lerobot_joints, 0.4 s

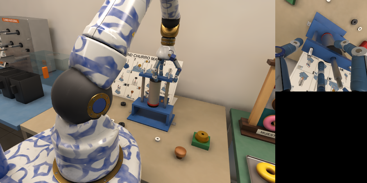R joints 19 32 21 91 -13 60 -85, 554 -38 242, 0 0 -100, 1 100 0, 79, tips 0 -56 147, 38 22 147, -37 21 147. Torso joints 579. Base. Camera -162 -204 511, 83 34 -44, 40 -91 5
{"j1.pos": 19.3, "j2.pos": 31.8, "j3.pos": 20.7, "j4.pos": 91.1, "j5.pos": -12.6, "j6.pos": 59.7, "j7.pos": -84.6, "grip.pos": 55, "thumb_x.pos": 0.0, "thumb_y.pos": -56.0, "thumb_z.pos": 146.7, "index_x.pos": 37.6, "index_y.pos": 21.5, "index_z.pos": 146.9, "middle_x.pos": -36.8, "middle_y.pos": 21.2, "middle_z.pos": 146.6, "t1.pos": 578.8, "forward.pos": 0.0, "left.pos": 0.0, "turn_left.pos": 0.0}

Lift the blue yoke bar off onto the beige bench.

{"j1.pos": 19.2, "j2.pos": 31.8, "j3.pos": 20.7, "j4.pos": 91.0, "j5.pos": -12.6, "j6.pos": 59.7, "j7.pos": -84.6, "grip.pos": 48, "thumb_x.pos": 0.0, "thumb_y.pos": -56.2, "thumb_z.pos": 146.7, "index_x.pos": 29.7, "index_y.pos": 17.3, "index_z.pos": 146.9, "middle_x.pos": -29.6, "middle_y.pos": 17.6, "middle_z.pos": 146.6, "t1.pos": 578.8, "forward.pos": 0.1, "left.pos": 0.0, "turn_left.pos": 0.0}
